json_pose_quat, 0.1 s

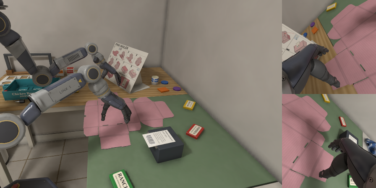R 572 3 100, -11 -1 -99, 99 9 -11, 84, tips 16 -3 125, 21 96 125, 4 96 125, -13 96 122, -28 97 106. L 541 369 106, -9 -1 -100, -99 -9 9, 96, tips 15 12 123, 21 -106 124, 4 -106 125, -13 -107 122, -28 -104 102. Base. Camera 579 -648 554, 14 88 -45, 99 -14 4
{"right": {"position": [0.572, 0.003, 0.100], "rotation": [0.036, -0.672, -0.738, 0.040], "gripper": 0.084, "thumb": [0.016, -0.003, 0.125], "index": [0.021, 0.096, 0.125], "middle": [0.004, 0.096, 0.125], "ring": [-0.013, 0.096, 0.122], "little": [-0.028, 0.097, 0.106]}, "left": {"position": [0.541, 0.369, 0.106], "rotation": [0.037, 0.739, -0.672, -0.030], "gripper": 0.096, "thumb": [0.015, 0.012, 0.123], "index": [0.021, -0.106, 0.124], "middle": [0.004, -0.106, 0.125], "ring": [-0.013, -0.107, 0.122], "little": [-0.028, -0.104, 0.102]}, "base": [0.000, 0.000, 0.000]}

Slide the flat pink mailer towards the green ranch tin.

{"right": {"position": [0.571, 0.003, 0.100], "rotation": [0.036, -0.672, -0.738, 0.041], "thumb": [0.016, -0.002, 0.125], "ring": [-0.013, 0.097, 0.122]}, "left": {"position": [0.539, 0.370, 0.099], "rotation": [0.039, 0.739, -0.672, -0.035]}}
